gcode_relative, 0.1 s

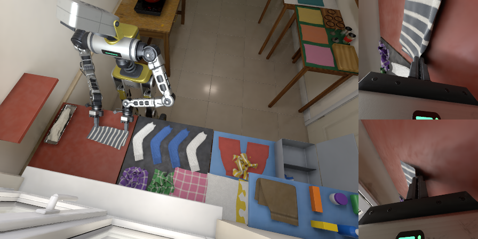R 419 -136 803, 74 4 -67, -67 -4 -74, 4. L 406 89 803, 74 4 -67, -67 -4 -74, 2. Base. Camera 781 557 1980, -43 -9 -90, -24 97 2

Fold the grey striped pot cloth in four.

T1 G91 G1 X-0.4 Y-0.2 Z-0.3 A0.0 B0.0 C0.0 S1.0
T2 G91 G1 X-0.4 Y-0.2 Z-0.5 A0.0 B0.0 C0.0 S0.0
